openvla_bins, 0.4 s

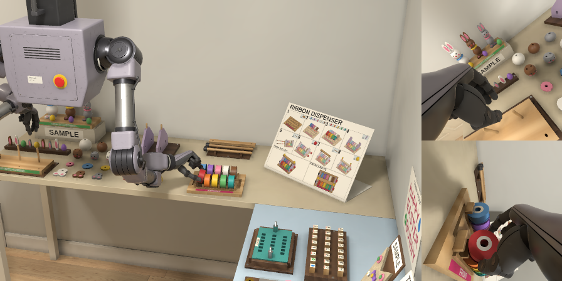R -39 129 2140, 82 55 17, 27 -63 72, 31, tips 15 14 125, 23 75 125, 5 45 63, -12 42 56, -28 39 51. L -759 -43 2279, 0 92 40, -21 39 -90, 20, tips 15 -30 125, 22 -65 126, 5 -64 125, -11 -40 67, -27 -37 59. Base. Camera 1849, 0 -92 -40

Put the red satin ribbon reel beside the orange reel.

123 135 131 124 144 95 42 128 128 128 128 128 128 128 128 128 128 128 128 128 128 128 128 128 128 128 128 128 54 128 128 128 128 128 128 128 128 128 128 128 128 128 128 128 128 128 128
